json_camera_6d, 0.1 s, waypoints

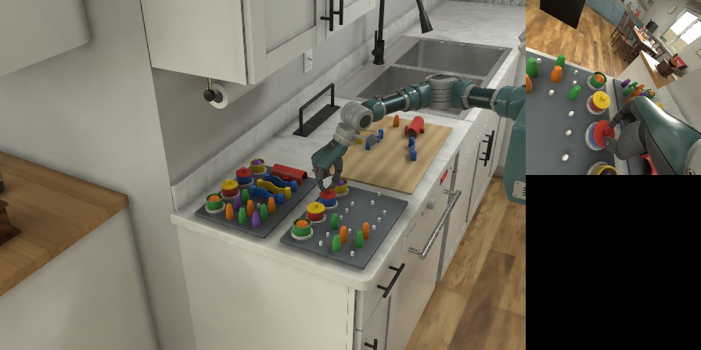R 191 34 1617, 5 85 52, -88 28 -38, 9, tips 15 30 124, 16 63 125, 7 45 63, -10 43 56, -22 42 51. Base. Camera 955, -5 -85 -52
{"arm": {"position": [0.191, 0.034, 1.617], "rotation": [0.465, 0.443, -0.767, -0.884, 0.276, -0.376], "gripper": 0.009, "thumb": [0.015, 0.030, 0.124], "index": [0.016, 0.063, 0.125], "middle": [0.007, 0.045, 0.063], "ring": [-0.010, 0.043, 0.056], "little": [-0.022, 0.042, 0.051]}, "base": [0.000, 0.000, 0.000]}

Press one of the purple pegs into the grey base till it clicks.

{"arm": {"position": [0.230, -0.042, 1.699], "rotation": [0.208, 0.505, -0.838, -0.977, 0.147, -0.154], "gripper": 0.013, "thumb": [0.015, 0.028, 0.124], "index": [0.015, 0.066, 0.125], "middle": [0.007, 0.043, 0.071], "ring": [-0.010, 0.041, 0.065], "little": [-0.022, 0.040, 0.058]}, "base": [0.000, 0.000, 0.000]}
